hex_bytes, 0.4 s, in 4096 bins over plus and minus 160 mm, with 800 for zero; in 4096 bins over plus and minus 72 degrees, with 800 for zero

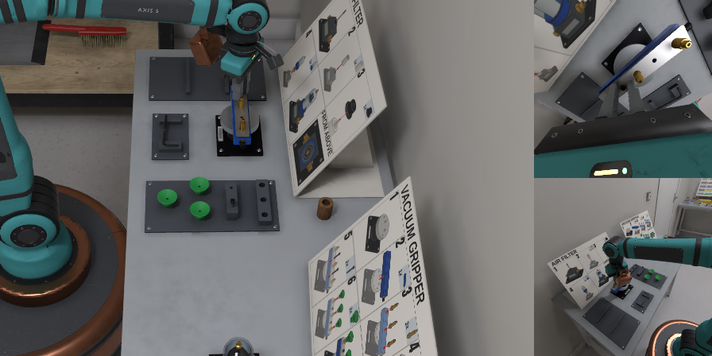R 29 1265 1394, 0 100 0, -43 0 -90, 17. Camera 1370, 5 74 67, 100 -7 0

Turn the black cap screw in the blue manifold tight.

7FF8068037FF7FF824FF2
